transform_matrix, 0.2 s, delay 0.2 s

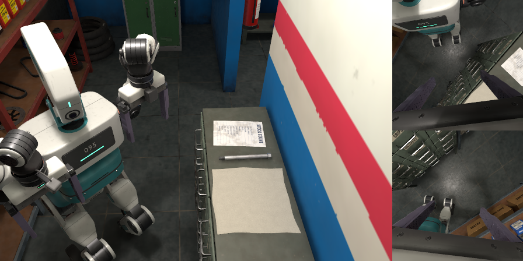R 379 -228 188, 0 0 -100, 0 -100 0, 128. L 356 116 254, 0 0 -100, 0 100 0, 128. Base. Camera 937 -297 914, -48 53 -70, 74 68 0
right matrix: 1.000 -0.001 -0.001 0.379 -0.001 -1.000 0.003 -0.228 -0.001 -0.003 -1.000 0.188; gripper: 0.128
left matrix: -1.000 -0.001 -0.003 0.356 -0.001 1.000 0.000 0.116 0.003 0.000 -1.000 0.254; gripper: 0.128
base: 0.000 0.000 0.000

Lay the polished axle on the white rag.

right matrix: 1.000 -0.001 0.001 0.377 -0.001 -1.000 0.001 -0.227 0.001 -0.001 -1.000 0.189
left matrix: -1.000 -0.001 0.001 0.353 -0.001 1.000 -0.002 0.118 -0.001 -0.002 -1.000 0.255
base: 0.022 0.000 0.046
